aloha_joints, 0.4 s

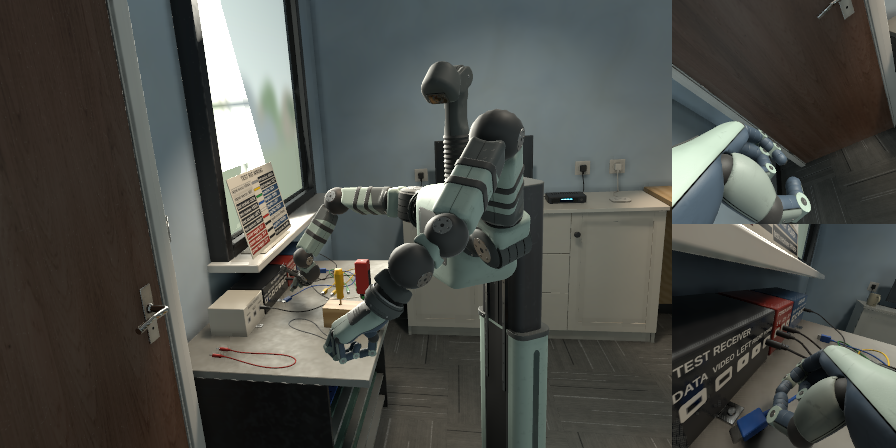R joints 96 58 29 82 61 43 79, 402 -638 47, 49 -43 -76, -52 -84 14, 0, tips 14 35 90, 16 43 91, 6 38 53, -8 36 47. L joints 162 25 -32 106 -26 -24 -31, 480 384 306, -3 -17 -98, -99 16 0, 10, tips 15 -24 90, 14 -55 91, 5 -37 62, -8 -34 56. Torso joints 735. Base. Camera 687 1103 739, -26 -93 -25, -95 29 -8
[2.832, 0.429, -0.564, 1.845, -0.455, -0.423, -0.540, 0.12, 0.015, -0.024, 0.090, 0.014, -0.055, 0.091, 0.005, -0.037, 0.062, -0.008, -0.034, 0.056, 1.677, 1.011, 0.501, 1.427, 1.056, 0.758, 1.371, 0.00, 0.014, 0.035, 0.090, 0.016, 0.043, 0.091, 0.006, 0.038, 0.053, -0.008, 0.036, 0.047, 0.735, 0.000, 0.000, 0.000]

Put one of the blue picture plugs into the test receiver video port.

[2.833, 0.428, -0.565, 1.847, -0.455, -0.423, -0.540, 0.11, 0.015, -0.024, 0.090, 0.014, -0.055, 0.091, 0.005, -0.037, 0.063, -0.008, -0.034, 0.056, 1.775, 1.079, 0.385, 1.500, 0.880, 0.807, 1.180, 0.00, 0.015, 0.031, 0.090, 0.015, 0.047, 0.091, 0.006, 0.037, 0.055, -0.008, 0.036, 0.049, 0.735, 0.000, 0.000, 0.000]
